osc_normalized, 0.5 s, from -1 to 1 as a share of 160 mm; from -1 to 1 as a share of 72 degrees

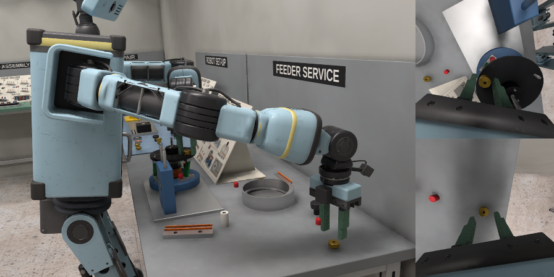R 522 -522 49, -1 0 -100, 27 -96 0, 41. L 281 -30 144, 0 1 -100, -82 57 0, 35. Base. Camera 57 -1256 494, 23 94 -24, 97 -25 -6

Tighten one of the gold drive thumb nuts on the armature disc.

[0.000, 0.000, 0.000, 0.000, 0.000, 0.000, 0.25, -0.001, -0.002, -0.002, 0.001, 0.002, -0.386, 0.98, 0.000, 0.000, 0.000]
